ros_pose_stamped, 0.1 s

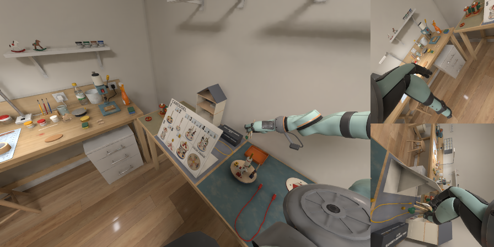R 362 -493 271, 56 -23 -79, 52 84 13, 6, tips 13 29 104, 18 47 105, 4 48 105. L 420 415 325, 0 0 -100, -100 0 0, 81, tips 13 10 103, 18 -89 104, 3 -90 105. Base. Camera 95 -35 653, 71 -33 -62, -40 -91 2
right_pose: {position: {x: 0.3618, y: -0.4932, z: 0.2713}, orientation: {x: 0.277, y: 0.906, z: -0.027, w: 0.319}}
right_gripper: {position: 0.0059}
right_thumb: {thumb_x: 0.0128, thumb_y: 0.0289, thumb_z: 0.1042}
right_index: {index_x: 0.0179, index_y: 0.0465, index_z: 0.1053}
right_middle: {middle_x: 0.0036, middle_y: 0.0483, middle_z: 0.1053}
left_pose: {position: {x: 0.4197, y: 0.4148, z: 0.3250}, orientation: {x: -0.706, y: 0.708, z: 0.000, w: 0.000}}
left_gripper: {position: 0.0806}
left_thumb: {thumb_x: 0.0128, thumb_y: 0.0104, thumb_z: 0.1033}
left_index: {index_x: 0.0178, index_y: -0.0891, index_z: 0.1042}
left_middle: {middle_x: 0.0035, middle_y: -0.0896, middle_z: 0.1052}
base: {forward: 0.0000, left: 0.0000, turn_left: 0.000}

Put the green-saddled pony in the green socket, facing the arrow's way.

right_pose: {position: {x: 0.3669, y: -0.5138, z: 0.2416}, orientation: {x: 0.205, y: 0.924, z: -0.003, w: 0.324}}
right_gripper: {position: 0.0000}
right_thumb: {thumb_x: 0.0129, thumb_y: 0.0317, thumb_z: 0.1034}
right_index: {index_x: 0.0176, index_y: 0.0439, index_z: 0.1044}
right_middle: {middle_x: 0.0037, middle_y: 0.0475, middle_z: 0.1055}
left_pose: {position: {x: 0.4200, y: 0.4144, z: 0.3251}, orientation: {x: -0.706, y: 0.708, z: 0.000, w: 0.000}}
